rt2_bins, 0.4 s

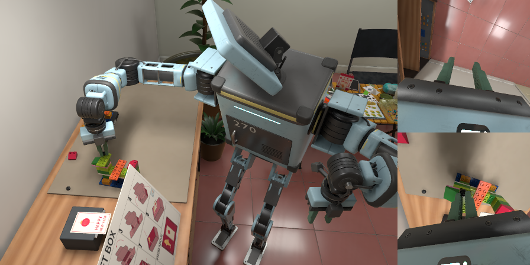R 459 -455 148, 0 1 -100, -78 62 0, 8. L 340 301 203, 0 0 -100, -56 83 0, 40. Base. Camera 920 246 963, -62 -39 -68, -54 84 1

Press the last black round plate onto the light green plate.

0 129 128 130 128 128 128 213 128 128 128 128 128 128 164 128 128 128
